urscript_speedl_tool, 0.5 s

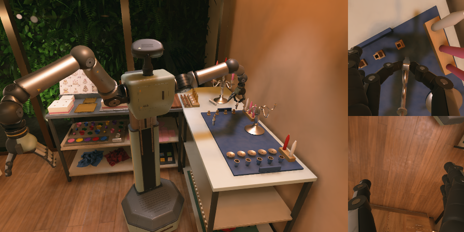R -546 553 600, 0 100 0, 89 0 45, 126, tips 0 -75 145, 23 74 147, 0 74 147, -23 74 147. L 578 755 1668, 6 97 23, 92 3 -39, 8, tips 0 14 144, 23 -81 144, 0 -12 146, -23 -85 142. Base. Camera 914, 0 48 88, 100 -1 0

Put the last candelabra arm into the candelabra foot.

speedl(in_tool([0.000, 0.000, 0.000, 0.00, 0.00, 0.00]), a=5) # right
rq_move(0) # right
set_thumb([0.000, 0.000, 0.000]) # right
set_index([0.000, 0.000, 0.000]) # right
set_middle([0.000, 0.000, 0.000]) # right
set_ring([0.000, 0.000, 0.000]) # right
speedl(in_tool([-0.028, 0.036, -0.052, -0.16, -0.01, 0.70]), a=5) # left
rq_move(255) # left
set_thumb([0.000, 0.000, 0.000]) # left
set_index([0.000, 0.000, 0.000]) # left
set_middle([0.000, 0.000, 0.000]) # left
set_ring([0.000, 0.000, 0.000]) # left
set_base([0.000, 0.000, 0.000])
